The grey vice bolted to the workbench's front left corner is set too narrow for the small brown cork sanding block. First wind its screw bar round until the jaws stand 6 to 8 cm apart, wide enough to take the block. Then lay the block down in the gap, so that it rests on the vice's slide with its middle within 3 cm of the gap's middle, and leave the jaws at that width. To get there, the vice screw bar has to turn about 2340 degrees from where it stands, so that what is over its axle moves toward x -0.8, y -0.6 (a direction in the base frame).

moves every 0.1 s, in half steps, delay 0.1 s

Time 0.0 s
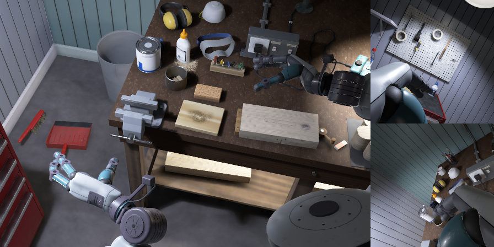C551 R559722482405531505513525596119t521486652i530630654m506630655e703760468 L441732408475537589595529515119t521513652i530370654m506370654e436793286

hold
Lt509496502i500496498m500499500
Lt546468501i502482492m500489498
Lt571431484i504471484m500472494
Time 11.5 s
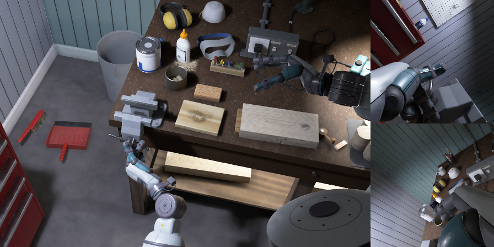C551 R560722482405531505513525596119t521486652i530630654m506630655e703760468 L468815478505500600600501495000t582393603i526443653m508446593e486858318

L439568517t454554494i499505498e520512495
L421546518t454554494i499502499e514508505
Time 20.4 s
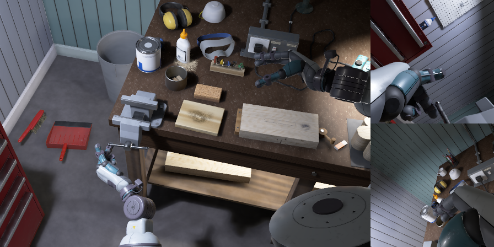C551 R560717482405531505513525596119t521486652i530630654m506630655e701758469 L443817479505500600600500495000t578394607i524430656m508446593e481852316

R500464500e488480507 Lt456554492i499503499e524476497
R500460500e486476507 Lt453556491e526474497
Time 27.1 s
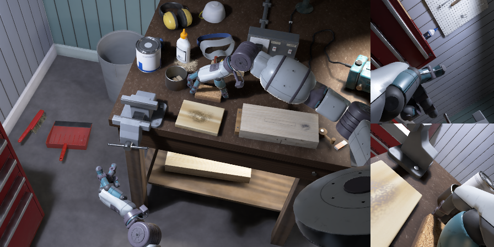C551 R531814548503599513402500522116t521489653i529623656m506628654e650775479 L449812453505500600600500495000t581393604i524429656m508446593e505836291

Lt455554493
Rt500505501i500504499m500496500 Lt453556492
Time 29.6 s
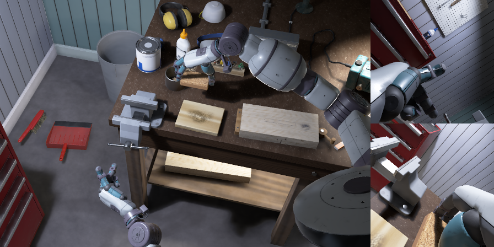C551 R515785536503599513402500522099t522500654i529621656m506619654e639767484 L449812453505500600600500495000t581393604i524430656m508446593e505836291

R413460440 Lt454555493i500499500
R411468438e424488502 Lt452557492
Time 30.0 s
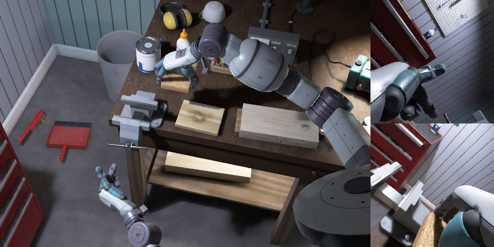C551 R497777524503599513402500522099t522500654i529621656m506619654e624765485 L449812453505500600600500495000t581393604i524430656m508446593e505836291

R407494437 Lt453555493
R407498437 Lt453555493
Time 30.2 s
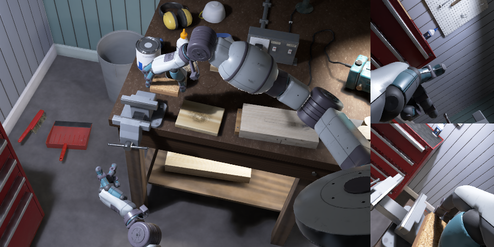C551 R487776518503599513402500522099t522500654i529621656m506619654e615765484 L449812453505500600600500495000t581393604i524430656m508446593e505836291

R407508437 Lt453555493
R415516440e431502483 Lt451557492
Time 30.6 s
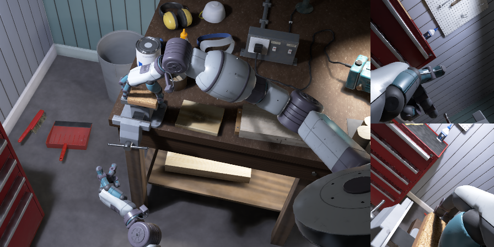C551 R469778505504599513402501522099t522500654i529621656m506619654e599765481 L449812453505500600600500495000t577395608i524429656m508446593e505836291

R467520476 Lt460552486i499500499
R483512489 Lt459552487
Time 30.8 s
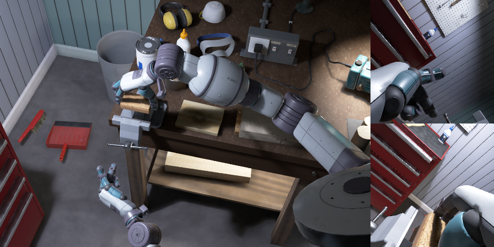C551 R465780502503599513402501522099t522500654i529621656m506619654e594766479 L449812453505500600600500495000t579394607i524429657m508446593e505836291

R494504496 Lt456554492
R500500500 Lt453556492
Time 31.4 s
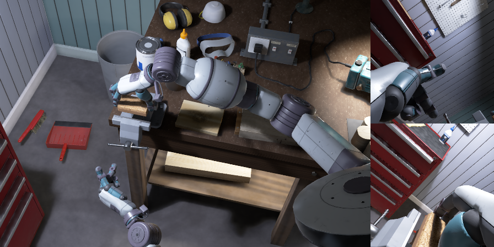C551 R463781501503599513402500522099t522500654i529621656m506619654e593767478 L449812453505500600600500495000t581393604i524430656m508446593e505836291

R500508500 Lt452557491
R502518502 Lt454555493i499499499
R502534502 Lt452557492i500499499
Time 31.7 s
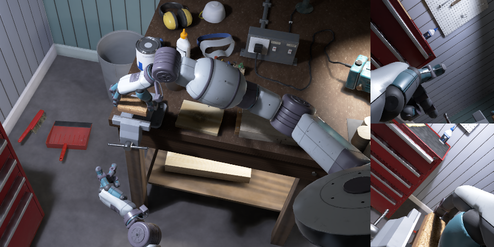C551 R463782501503599513402500522099t522500654i529621656m506619654e593767478 L449812453505500600600500495000t581393604i524430656m508446593e505836291

R502546502 Lt453555493
R500554500 Lt452557492
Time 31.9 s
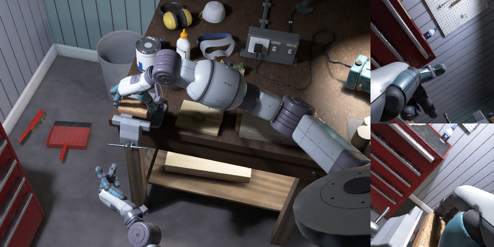C551 R463785501503599513402500522099t522500654i529621656m506619654e594769478 L449812453505500600600500495000t581393604i524430656m508446593e505836291

R500554500i500496501 Lt451557491
R500548500502498500500 Lt453556492
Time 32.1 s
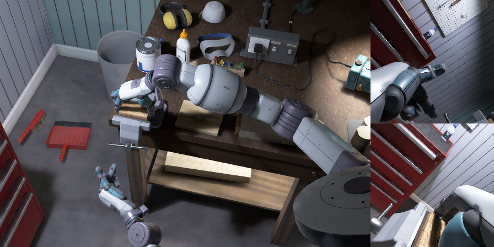C551 R463791501503599513402500522099t522500654i529621656m506619654e594771477 L449812453505500600600500495000t581393604i524430656m508446593e505836291

R500542498 Lt453555492
R500530500 Lt453555493
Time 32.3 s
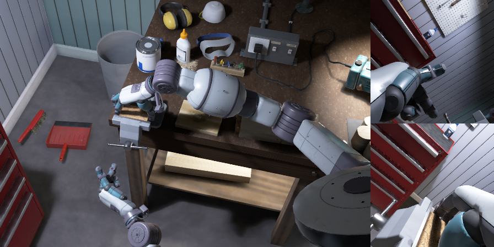C551 R463796501503599514402500522099t522500654i529621656m506619654e595774476 L449812453505500600600500495000t581393604i524430656m508446593e505836291

R500520500 Lt453555493
R500512500 Lt451557492
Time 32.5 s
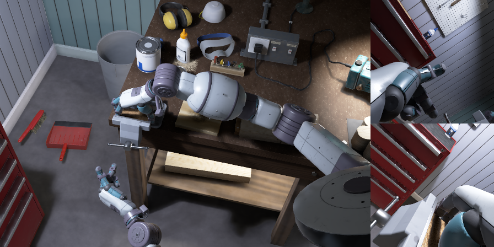C551 R463799501503599514402500521099t522500654i529621656m506619654e596775476 L449812453505500600600500495000t581393604i524430656m508446593e505836291

Lt451557491
Lt455554491
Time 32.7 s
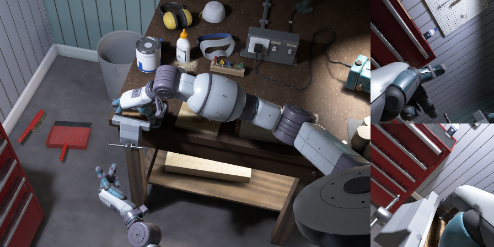C551 R463800501503599514402500521099t522500654i529621656m506619654e596776476 L449812453505500600600500495000t580394606i524430656m508446593e505836291

Lt460552486
Rt500510501i500497501m500495501 Lt459552487i499500499
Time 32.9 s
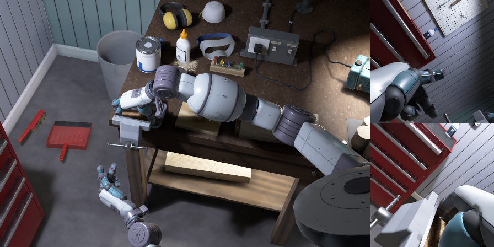C551 R463800501503599514402500521099t521500654i529621656m506619654e596776476 L449812453505500600600500495000t576395609i524429657m508446593e505836291

Rt500503500i500499500m500498500 Lt456554492
Rt500499500i500499500m500501500 Lt453556492
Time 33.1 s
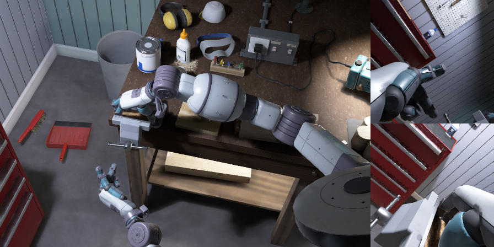C551 R463800501503599514402500521101t521499654i529622655m506619654e596776476 L449812453505500600600500495000t581393604i524430656m508446593e505836291

Ri500501500 Lt454555493
Rm500501500 L500500500t454555493
Rt500500501i500501500m500501500 Lt454555493
Rt500497501i500502500m500503500 Lt452557492
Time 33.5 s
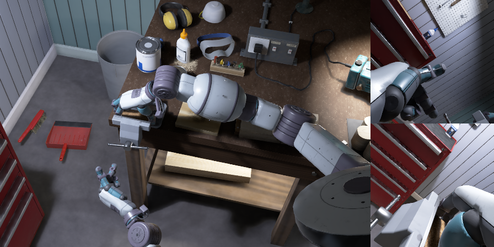C551 R463800501503599514402500521104t521498654i529624655m506620654e596776476 L449812453505500600600500495000t581393604i524430656m508446593e505836291

Rt500492499i500504499m500508500 Lt452557491
Rt501491498i500505498m500508500 Lt453555493i500499500
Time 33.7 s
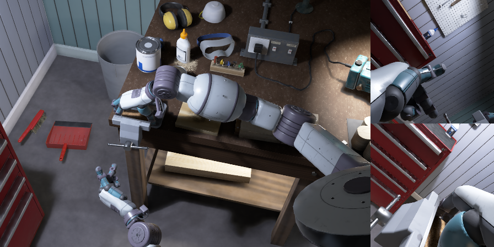C551 R463801501503599514402500521108t521495654i529625655m506622654e596776476 L449812453505500600600500495000t581393604i524430656m508446593e505836291

Ri500505498 Lt452557492
Ri500503499 Lt453555493
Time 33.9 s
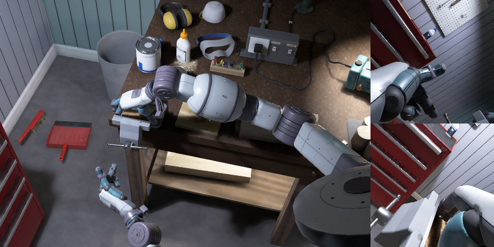C551 R463801501503599514402500521119t522489653i529629653m506629654e596776476 L449812453505500600600500495000t581393604i524430656m508446593e505836291

Ri500501500 Lt452557492
Lt451557491
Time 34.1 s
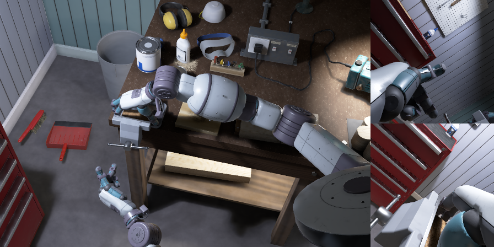C551 R463801501503599514402500521119t522488652i530631653m506629654e596776476 L449812453505500600600500495000t581393604i524430656m508446593e505836291

Lt453556492
Lt453555492
R500498500i500499500 Lt453555493
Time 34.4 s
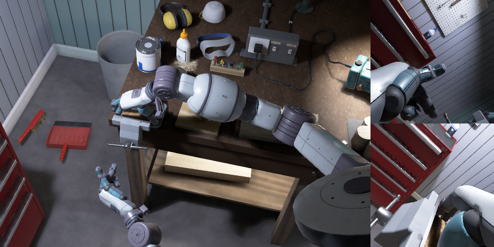C551 R463801501503599514402500521119t522488652i530630653m506629654e596776476 L449812453505500600600500495000t581393604i524430656m508446593e505836291

Lt453555493
R500498500i500499500 Lt451557492
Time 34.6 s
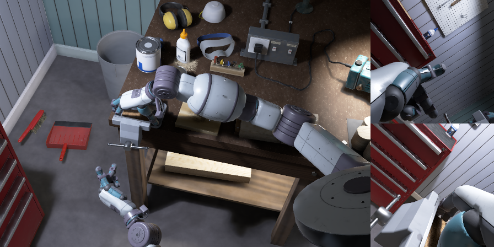C551 R463801501503599514402500521119t522488652i529629654m506629654e596776476 L449812453505500600600500495000t581393604i524430656m508446593e505836291

R500496500 Lt451557491
R500484500 Lt455554491
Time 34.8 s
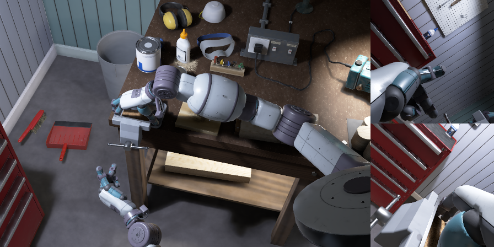C551 R463800501503599514402500521119t522488652i529629654m506629654e596776476 L449812453505500600600500495000t577395608i524429656m508446593e505836291

R500466498e496480508 Lt460552486i499500499
R500442496e493470510 Lt459552487
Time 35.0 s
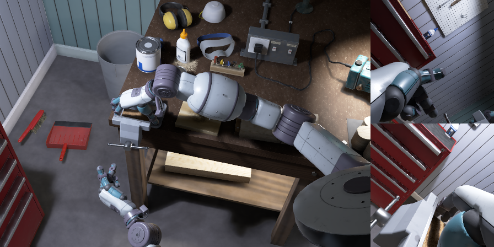C551 R463797501503599514402500521119t522488652i529628654m506629654e595774476 L449812453505500600600500495000t580393605i524429657m508446593e505836291

R502420492e491464512 Lt456554492i499500499
R505402488500500508500e501466514 Lt453556492
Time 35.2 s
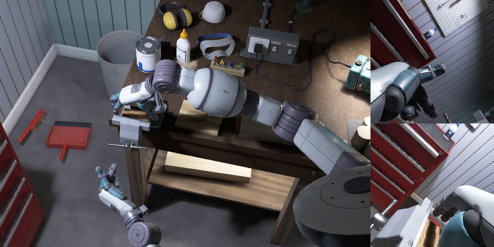C551 R463792501503599514402500521119t522488652i529628654m506629654e595773477 L449812453505500600600500495000t581393604i524430656m508446593e505836291

R513396485503498514500 Lt454555493
R533396478503498518500 Lt454555493
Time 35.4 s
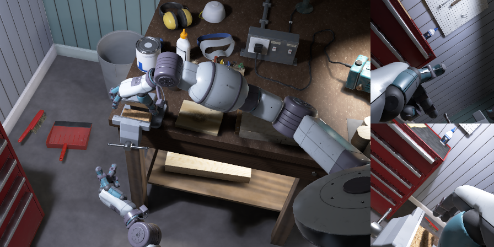C551 R464782499500599515402497521119t522488652i529628654m506629654e595769478 L449812453505500600600500495000t581393604i524430656m508446593e505836291

R551410469503498518500 Lt454555493
R563436469503498520500 Lt452557492
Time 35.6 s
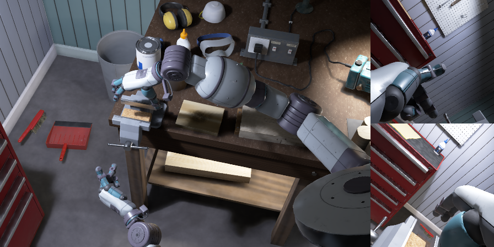C551 R467771497493598516403490520119t522488652i529628654m506629654e598767480 L449812453505500600600500495000t581393604i524430656m508446593e505836291

R563464471503496518500 Lt452557491
R551484477503496518500 Lt453555493i500499499
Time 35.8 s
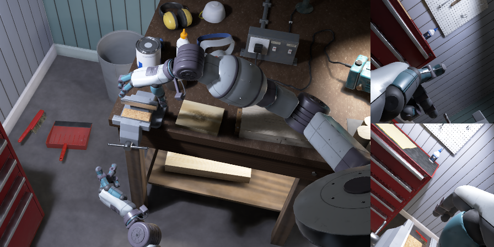C551 R473765494486597518403482519119t522488652i529628654m506629654e605768481 L449812453505500600600500495000t581393604i524430656m508446593e505836291

R535494484503496516500 Lt452557492
R518500491501498510500 Lt453555493
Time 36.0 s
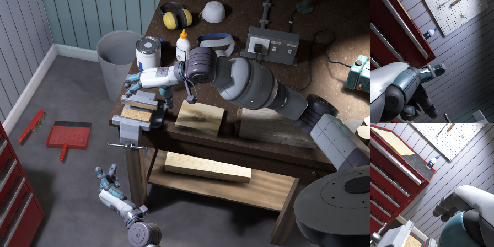C551 R478763491478596519405475517119t522488652i529628654m506629654e615772482 L449812453505500600600500495000t581393604i524430656m508446593e505836291

R506500498500500504500 Lt452557492
Lt451557491
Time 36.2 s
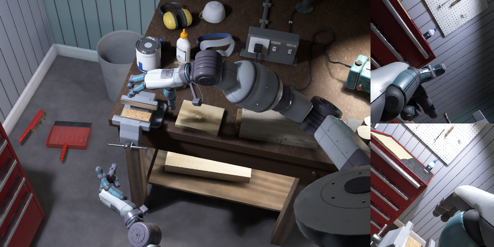C551 R479763491476595519405473517119t522488652i529628654m506629654e617773482 L449812453505500600600500495000t581393604i524430656m508446593e505836291

Lt453556492
Lt453555492
Lt453555493
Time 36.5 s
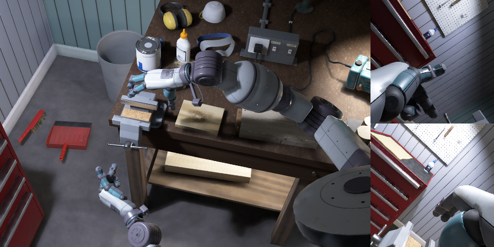C551 R479763491476595519405473517119t522488652i529628654m506629654e617773482 L449812453505500600600500495000t581393604i524430656m508446593e505836291

R500500500 Lt453555493
Lt451557492
Lt451557491
Lt455554491
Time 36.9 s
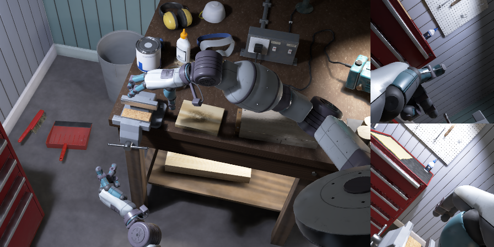C551 R479763491476595519405473517119t522488652i529628654m506629654e617773482 L449812453505500600600500495000t580394606i524430656m508446593e505836291

Lt460552486
Lt459552487i499500499
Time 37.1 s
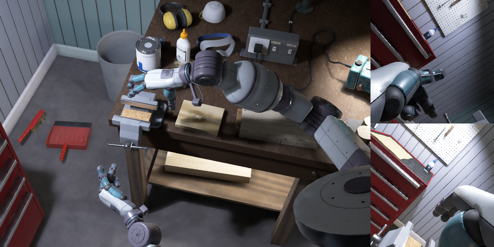C551 R479763491476595519405473517119t522488652i529628654m506629654e617773482 L449812453505500600600500495000t576395609i524429657m508446593e505836291

Lt456554492
Lt453556492
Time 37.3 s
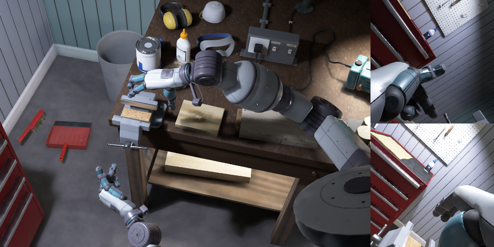C551 R479763491476595519405473517119t522488652i529628654m506629654e617773482 L449812453505500600600500495000t581393604i524430656m508446593e505836291

Lt454555493
Lt454555493
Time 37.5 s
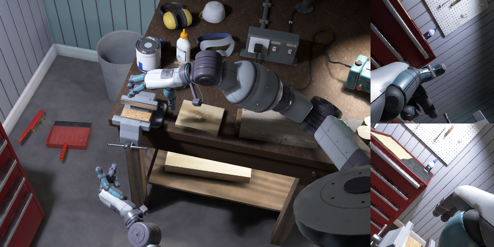C551 R479763491476595519405473517119t522488652i529628654m506629654e617773482 L449812453505500600600500495000t581393604i524430656m508446593e505836291

Lt454555493
Lt452557492
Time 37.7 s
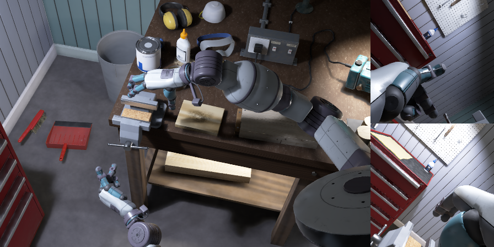C551 R479763491476595519405473517119t522488652i529628654m506629654e617773482 L449812453505500600600500495000t581393604i524430656m508446593e505836291

Lt452557491
Lt453555493i500499500
Lt452557492
Lt453555493
Lt452557492
Lt451557491
Lt453556492
Lt453555492
Lt453555493
Lt453555493
Lt451557492
Lt451557491
Lt455554491
Lt460552486i499500499
Lt459552487
Lt456554492i499500499
Lt453556492
Lt454555493
Lt454555493
Lt454555493
Lt452557492
Lt452557491i499499499
Lt453555493
Lt452557492i500499500
Lt453555493
Lt452557492
Lt451557491
Lt453556492
Lt453555492
Lt453555493
Lt453555493
Lt451557492
Lt451557491
Lt455554491
Lt460552486
Lt459552487i499500499
Lt456554492i499500499
Lt453556492i499500499
Lt454555493
Lt454555493
Lt454555493
Lt452557492
Lt452557491
Lt453555493i500499499
Lt452557492
Lt453555493
Lt452557492
Lt451557491
Lt453556492
Lt453555492
Lt453555493
Lt453555493
Lt451557492
Lt451557491
Lt455554491
Lt460552486
Lt459552487i499500499
Lt456554492
Lt453556492
Lt454555493
Lt454555493
Lt454555493
Lt452557492
Lt452557491
Lt453555493i500499500
Lt452557492
Lt453555493
Lt452557492
Lt451557491
Lt453556492
Lt453555492
Lt453555493
Lt453555493
Lt451557492
Lt451557491
Lt455554491
Lt460552486i499500499
Lt459552487
Lt456554492i499500499
Lt453556492
Lt454555493
Lt454555493
Lt454555493
Lt452557492
Lt452557491i499499499
Lt453555493i500499499
Lt452557492
Lt453555493
Lt452557492
Lt451557491
Lt453556492
Lt453555492
Lt453555493
Lt453555493
Lt451557492
Lt451557491
Lt455554491
Lt460552486
Lt459552487i499500499
Lt456554492
Lt453556492
Lt454555493
Lt454555493
Lt454555493
Lt452557492
Lt452557491
Lt454555493i500499499
Lt452557492
Lt453555493
Lt452557492
Lt451557491
Lt453556492
Lt453555492
Lt453555493
Lt453555493
Lt451557492
Lt451557491
Lt455554491
Lt460552486
Lt459552487i499500499
Lt456554492
Lt453556492
Lt454555493
Lt454555493
Lt454555493
Lt452557492
Lt452557491
Lt454555493i500499499
Lt452557492
Lt453555493
Lt452557492
Lt451557491
Lt453556492
Lt453555492
Lt453555493
Lt453555493
Lt451557492
done
